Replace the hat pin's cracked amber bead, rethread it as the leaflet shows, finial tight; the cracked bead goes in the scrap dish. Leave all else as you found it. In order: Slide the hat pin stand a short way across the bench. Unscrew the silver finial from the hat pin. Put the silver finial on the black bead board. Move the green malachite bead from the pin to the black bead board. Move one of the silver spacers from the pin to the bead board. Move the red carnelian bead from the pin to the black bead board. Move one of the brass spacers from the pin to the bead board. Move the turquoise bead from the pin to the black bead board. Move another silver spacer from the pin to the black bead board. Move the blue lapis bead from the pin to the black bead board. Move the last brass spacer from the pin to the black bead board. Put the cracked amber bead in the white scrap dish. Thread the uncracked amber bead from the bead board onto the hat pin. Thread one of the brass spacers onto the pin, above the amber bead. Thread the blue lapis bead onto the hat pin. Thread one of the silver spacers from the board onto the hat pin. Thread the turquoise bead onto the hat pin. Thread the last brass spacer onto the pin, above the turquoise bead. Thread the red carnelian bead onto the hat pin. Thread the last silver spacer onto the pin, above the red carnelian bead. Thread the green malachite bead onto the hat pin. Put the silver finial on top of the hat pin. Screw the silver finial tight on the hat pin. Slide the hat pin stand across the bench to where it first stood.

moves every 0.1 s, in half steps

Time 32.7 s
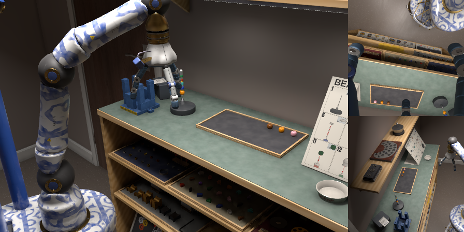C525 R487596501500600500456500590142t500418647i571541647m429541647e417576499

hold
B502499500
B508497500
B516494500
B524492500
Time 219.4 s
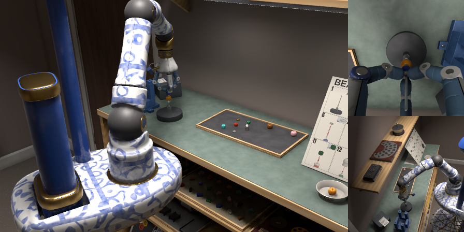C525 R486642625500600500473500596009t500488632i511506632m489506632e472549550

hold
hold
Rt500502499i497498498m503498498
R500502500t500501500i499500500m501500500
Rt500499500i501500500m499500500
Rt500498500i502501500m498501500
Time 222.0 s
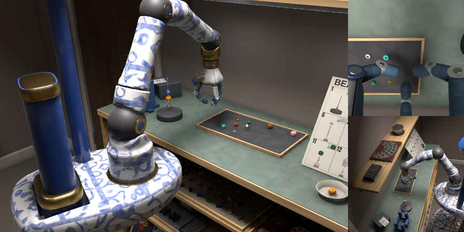C525 R530647594500600500473500596024t500480632i518510632m482510632e485546538

R563558456
R549564465
R530556480
R513542491
R502522498
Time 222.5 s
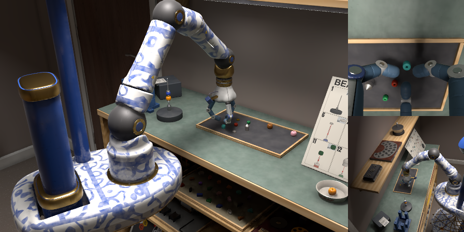C525 R540662588500600500473500596024t500480632i518510632m482510632e494551541

hold
hold
hold
R498516500
R498530500
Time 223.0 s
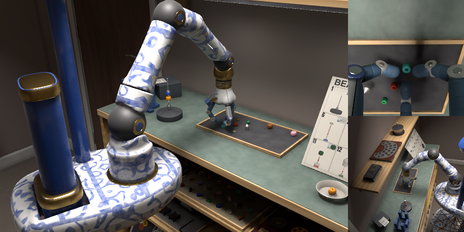C525 R540664588500600500473500596024t500480632i518510632m482510632e494552542

R498534500
R498530500
R500518500
hold
hold
hold
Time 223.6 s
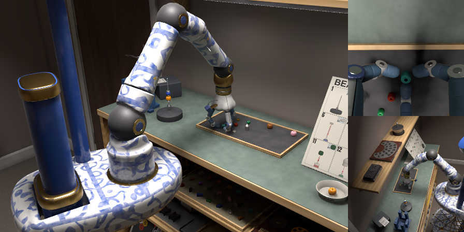C525 R540670588500600500473500596024t500480632i518510632m482510632e496554544

Rt500503500i498499500m502499500
Rt500505500i496498500m504498500
hold
Rt500504500i496498500m504498500
Rt500504500i496498500m504498500
Ri496498500m504498500
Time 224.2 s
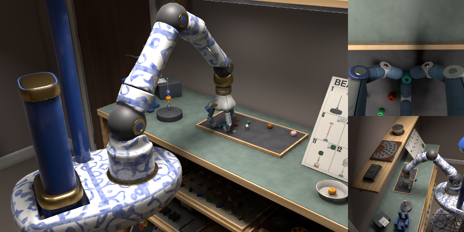C525 R540670588500600500473500596013t500486632i513508633m487508633e496554544

Rt500499500i499500500m501500500
Rt500502498i496497497m504498497
Rt500505496i492495494m508495494
Rt500507495i490494492m510494492
hold
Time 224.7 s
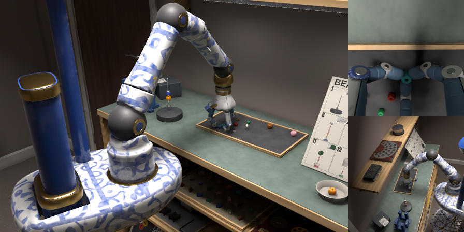C525 R540670588500600500473500596010t500487631i512506632m489506631e496554544

Rm509496494
hold
hold
R500480500
R498458502e481484491
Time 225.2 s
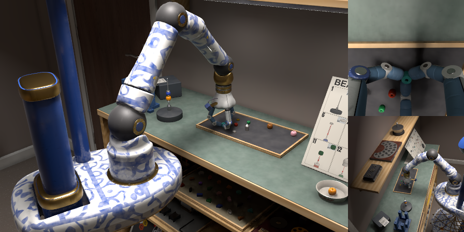C525 R540667588500600500473500596010t500487631i512506632m489506631e496553543

R492434505e469476484
R479418515
R462420525
R445430538
R435442545
